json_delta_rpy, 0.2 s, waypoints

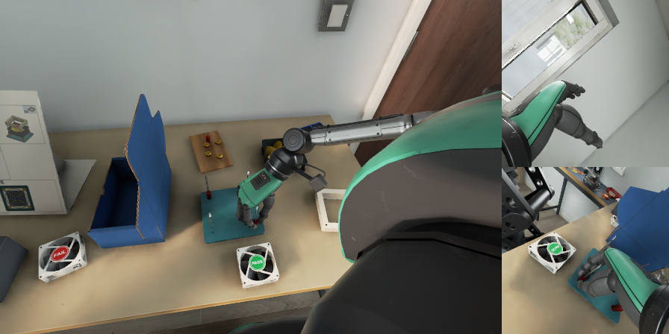R 300 -263 35, -13 6 -99, 25 97 2, 6, tips 15 36 125, 24 57 126, 7 57 126, -10 43 57, -22 42 52. L 407 436 742, 99 -7 15, -3 -96 -27, 96, tips 15 12 123, 21 -106 124, 4 -106 125, -13 -107 122, -28 -104 102. Base. Head -39 46. Camera 88 -51 568, 50 -44 -75, -63 -78 4

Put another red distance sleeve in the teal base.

{"right": {"position": {"x": 0.1, "y": 0.1, "z": 0.5}, "grip": 0.09, "thumb": {"thumb_x": 0.0, "thumb_y": -1.5, "thumb_z": 0.0}, "index": {"index_x": -0.3, "index_y": 0.5, "index_z": -0.4}, "middle": {"middle_x": 0.0, "middle_y": 1.6, "middle_z": 0.0}, "ring": {"ring_x": -0.2, "ring_y": 0.7, "ring_z": -0.9}, "little": {"little_x": -0.3, "little_y": 0.0, "little_z": 0.0}}, "left": {"position": {"x": 0.1, "y": -0.1, "z": 0.3}}, "base": {"forward": -0.1, "left": 0.0, "turn_left": 0.0}}
